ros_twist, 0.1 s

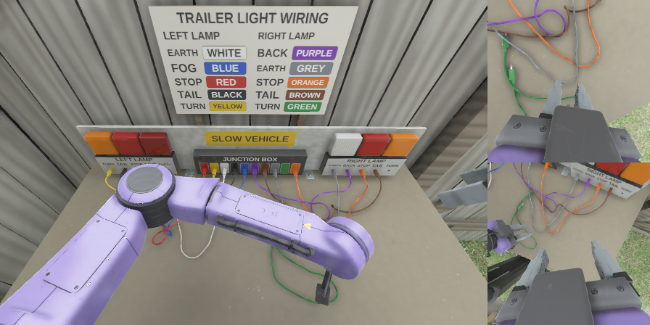R 376 -406 302, 31 21 -93, 54 -84 -1, 80. L 343 -208 91, 34 -25 -91, -58 -81 0, 27. Base. Head 0 46. Camera 131 0 626, 69 1 -72, 1 -100 0

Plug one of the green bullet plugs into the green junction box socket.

right_twist: {linear: {x: 0.000, y: 0.000, z: 0.000}, angular: {x: 0.00, y: 0.00, z: 0.00}}
right_gripper: {position: 0.080}
left_twist: {linear: {x: 0.223, y: 0.146, z: -0.025}, angular: {x: -0.10, y: -0.11, z: 0.14}}
left_gripper: {position: 0.030}
cmd_vel: {linear: {x: 0.000, y: 0.000}, angular: {z: 0.00}}
head: {pan: 0.00, tilt: 0.00}
